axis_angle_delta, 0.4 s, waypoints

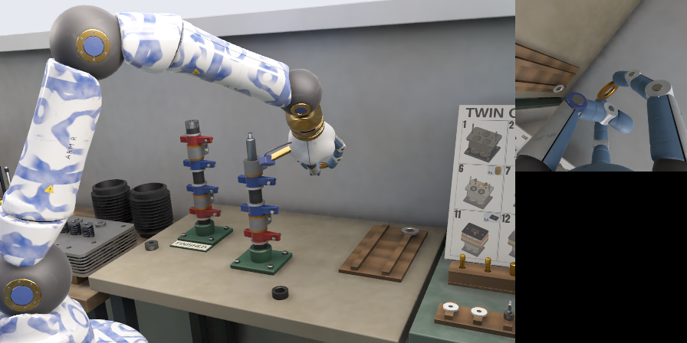R 614 -78 964, 59 37 -72, 61 38 70, 38, tips 0 28 102, 22 12 147, -24 13 148. Base. Camera -173 -727 1268, 66 69 -28, 70 -71 -9

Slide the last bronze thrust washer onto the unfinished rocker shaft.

position: -8.8 6.7 10.6; rotation: 0.39 -0.45 -0.81 2.3; gripper: 2.3; thumb: 0.0 0.1 0.1; index: -0.9 0.0 -0.3; middle: 0.9 -0.1 -0.3
base: 0.0 0.0 0.0
